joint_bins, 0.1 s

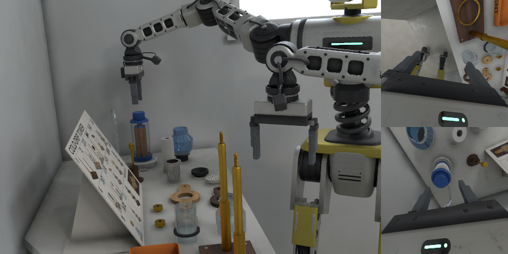R joints 56 130 -95 66 124 -72 -4, -22 -728 1008, 0 1 -100, 92 40 0, 66. L joints 83 1 -82 85 82 -98 84, 396 -77 988, 0 0 -100, 0 -100 0, 110. Torso joints 443. Base. Camera 1346 216 1307, -85 -46 -24, -46 89 -6

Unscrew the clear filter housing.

129 128 127 128 128 129 128 154 128 128 128 128 128 128 128 255 128 128 128 128
